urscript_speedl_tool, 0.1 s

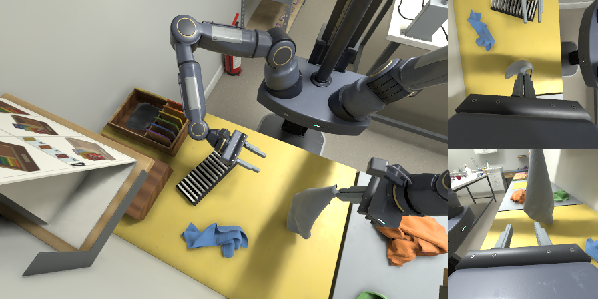R 89 651 252, 88 25 -41, -42 0 -91, 46. L 260 499 108, -32 92 21, 57 1 82, 2. Base. Camera 801, -4 91 42, 100 4 0

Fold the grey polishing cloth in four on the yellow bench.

speedl(in_tool([-0.003, 0.001, 0.011, 0.00, 0.10, 0.02]), a=5) # right
rq_move(140) # right
speedl(in_tool([0.087, 0.053, -0.059, 0.08, 0.14, -0.18]), a=5) # left
rq_move(247) # left
set_base([0.000, 0.000, 0.00])
